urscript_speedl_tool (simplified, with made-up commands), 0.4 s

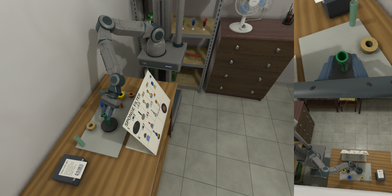R -306 723 510, -40 69 -60, -84 -1 54, 35. Base. Camera 824, -7 75 66, 100 9 0

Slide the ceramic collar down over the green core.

speedl(in_tool([-0.071, 0.035, -0.117, 0.00, 0.02, 0.00]), a=5)
rq_move(173)
set_base([0.000, 0.000, 0.000])
